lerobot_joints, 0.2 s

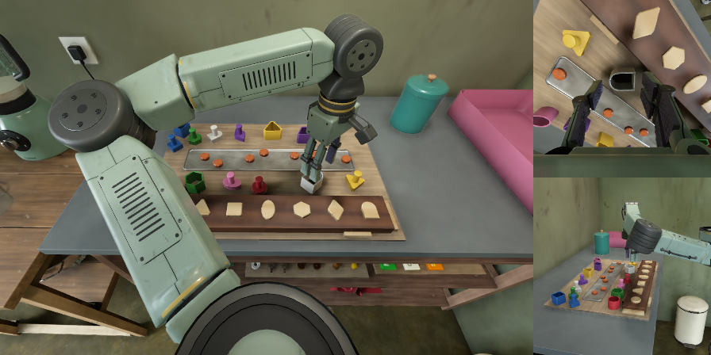R joints -45 105 72 119 67 98 60, 598 -122 914, -1 0 -100, -67 74 0, 58. Torso joints 571. Base. Head 0 50. Camera 233 0 1297, 65 0 -76, 0 -100 0
{"j1.pos": -44.8, "j2.pos": 105.3, "j3.pos": 71.5, "j4.pos": 118.6, "j5.pos": 67.1, "j6.pos": 98.1, "j7.pos": 59.9, "grip.pos": 49, "t1.pos": 571.5, "forward.pos": 0.0, "left.pos": 0.0, "turn_left.pos": 0.0, "pan.pos": 0.1, "tilt.pos": 49.8}

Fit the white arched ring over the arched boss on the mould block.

{"j1.pos": -45.3, "j2.pos": 104.8, "j3.pos": 72.6, "j4.pos": 118.6, "j5.pos": 68.6, "j6.pos": 97.3, "j7.pos": 59.4, "grip.pos": 49, "t1.pos": 571.5, "forward.pos": -0.1, "left.pos": 0.1, "turn_left.pos": 0.0, "pan.pos": 0.2, "tilt.pos": 49.8}
